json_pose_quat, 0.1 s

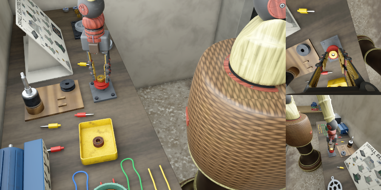R 509 -229 81, 1 0 -100, -100 0 -1, 37. Camera 309 561 699, 4 -74 -67, -100 -4 -1
{"arm": {"position": [0.509, -0.229, 0.081], "rotation": [0.002, -0.707, 0.707, -0.005], "gripper": 0.037}}

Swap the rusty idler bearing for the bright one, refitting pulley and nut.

{"arm": {"rotation": [0.002, -0.777, 0.630, -0.004], "gripper": 0.021}}
